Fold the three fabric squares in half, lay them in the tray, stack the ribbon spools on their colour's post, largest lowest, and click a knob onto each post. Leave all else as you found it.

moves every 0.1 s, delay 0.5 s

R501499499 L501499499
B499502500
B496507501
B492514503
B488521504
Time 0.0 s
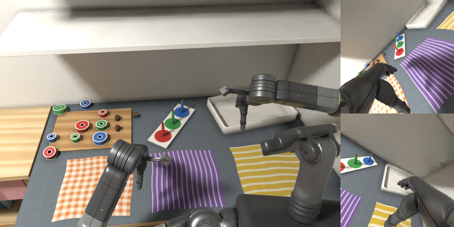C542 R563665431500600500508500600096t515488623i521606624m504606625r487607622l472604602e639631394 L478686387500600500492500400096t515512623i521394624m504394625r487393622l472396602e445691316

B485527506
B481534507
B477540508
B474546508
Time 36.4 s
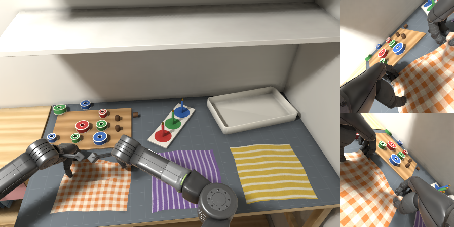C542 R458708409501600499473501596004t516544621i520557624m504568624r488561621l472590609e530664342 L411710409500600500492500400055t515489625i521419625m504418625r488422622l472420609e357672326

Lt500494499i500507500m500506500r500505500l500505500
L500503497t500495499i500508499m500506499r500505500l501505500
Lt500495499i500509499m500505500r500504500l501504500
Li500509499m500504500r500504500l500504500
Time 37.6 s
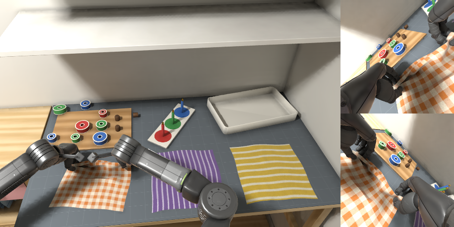C542 R458708409501600499473501596004t516544621i520557624m504568624r488561621l472590609e530664342 L411710410500600502493502400013t516462622i521433625m504437624r488437622l472435609e356672326

Lt500497499m500504499r500502500
Li500503499m500505499r500502500l500502500
Lt500497499i500504499
L500504498m500503500r500501500
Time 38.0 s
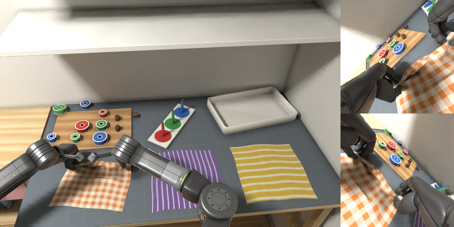C542 R458708409501600499473501596004t516544621i520557624m504568624r488561621l472590609e530664342 L411711410500600501492501400005t516459621i521441624m504438624r488440622l472439609e356672326

Lr500501500l500501500
Lm500503500r500501500
Lt500497500i500504499r500502500l500501500
Lt500497499
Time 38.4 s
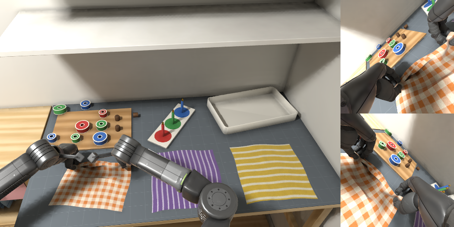C542 R458708409501600499473501596004t516544621i520557624m504568624r488561621l472590609e530664342 L411711410500600501492501400000t516457621i521442624m504442624r488443622l472442609e356672326

Lt500496499i500505499l500501500
Lm500503500l500502500
Lr500501500
L500505497t500495498m500504499
Li499505498
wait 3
R500497499 L499503496498500500500
R500496499501500501500 L498501496
R500494499 L497498495
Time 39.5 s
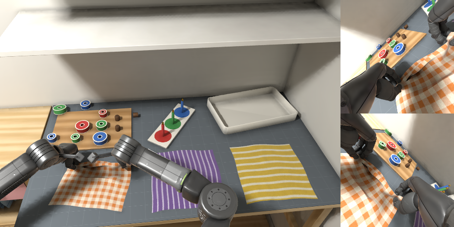C542 R458708409501600499473501596004t516544621i520557624m504568624r488561621l472590609e530664342 L412711410500600501492501400000t516457621i521443624m504443624r488446622l472445609e356672326

R501493499 L497495495498500500500
R501491498 L497493495
R501491498 L498490496r500501500
R500492498 L498490495
R501492498 L498490495
R501493498 L498491495
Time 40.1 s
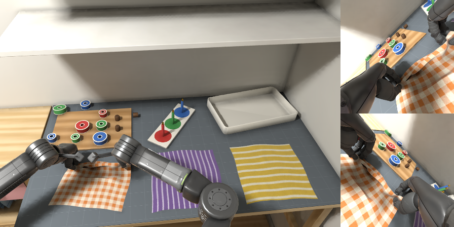C542 R458707409500600500473500596004t516544621i520557624m504568624r488561621l472590609e531664342 L411710409500600500492500400000t516457621i520443624m504444624r488446622l472445609e356672326

R501492498 L498491495
R501493497 L498491494
R501493497 L498491494
R501493496 L498491494
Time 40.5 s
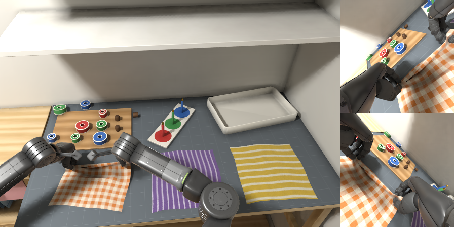C542 R458704409500600500473500596004t516544621i520557624m504568624r488561621l472590609e531663342 L410707407500600499492499400000t516457621i520443624m504445624r488447622l472445609e355671325

R501493497 L498491494
R501492497 L498492494
R502493497 L499492494
R502494497 L499493495
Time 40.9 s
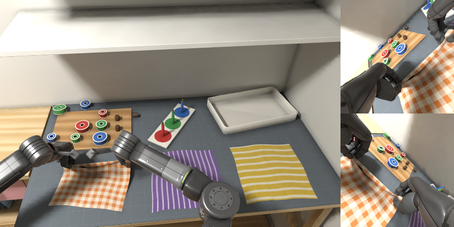C542 R458702408500600500473500596004t516544621i520557624m504568624r488561621l472590609e531661341 L410704406500600499492499400000t516457621i520443624m504445624r488447622l472445609e354669324

R502496497 L499495496
L499497497
hold
hold
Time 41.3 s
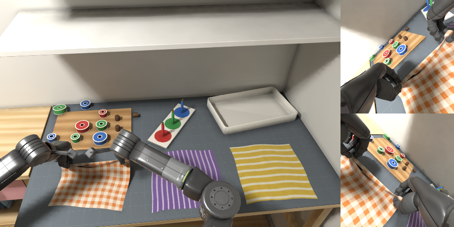C542 R458699407500600500473500596004t516544621i521557625m504568624r488561621l472590609e531660341 L409701404500600499492499400000t516457621i521443624m504445624r488447622l472445609e353668324

hold
R501498496502500500500 L499499498501500500500
R501497493503501501500 L499498496503500500500
R500497488505501501500 L499497494505501499500
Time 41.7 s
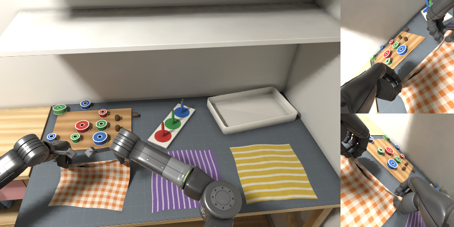C542 R458698407500600500473500596004t516544621i521557625m504568624r488561621l472590609e531660341 L409700403500600499492499400000t516457621i521443624m504445624r488447622l472445609e353668323

R500497485506502502500 L499496493506502499500
R500497483507502502500 L499497492507502499500
R500498483507503502500 L500498491507502500500
R499498483507503501500 L500499491507502500500
R499499483507502501500 L500499491507502499500e488502491
